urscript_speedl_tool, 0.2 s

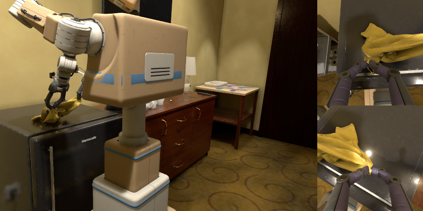R -412 270 1304, -44 90 6, 13 0 99, 0, tips 0 -8 144, 0 7 144. L -479 282 1122, -40 87 29, 59 0 81, 0, tips 0 4 145, 0 -10 147. Base. Camera 1232, 1 22 98, 100 -5 0

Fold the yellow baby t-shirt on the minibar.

speedl(in_tool([0.010, 0.048, -0.090, -0.13, 0.10, 0.22]), a=5) # right
rq_move(255) # right
set_thumb([0.000, 0.000, 0.000]) # right
set_index([0.000, 0.000, 0.000]) # right
speedl(in_tool([0.074, 0.000, -0.065, -0.09, 0.00, 0.16]), a=5) # left
rq_move(255) # left
set_thumb([0.000, 0.000, 0.000]) # left
set_index([0.000, 0.000, 0.000]) # left
set_base([0.000, 0.000, 0.00])
